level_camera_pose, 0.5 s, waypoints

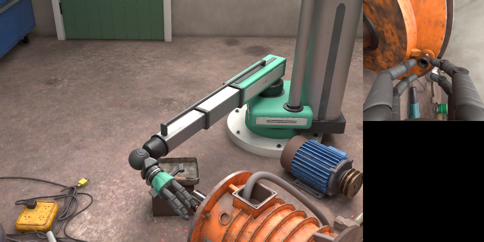R 15 909 994, 66 28 -70, -11 -88 -45, 28, tips 18 -22 146, 18 22 146, -18 22 147, -18 -22 147. Camera 1184, 0 51 86, 100 1 0
R504727499566528430489412455028t500500500i500500500m500500500r500500500

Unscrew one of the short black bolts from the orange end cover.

R504729500566530431463433436019t500501500i500493500m500492500r500510500
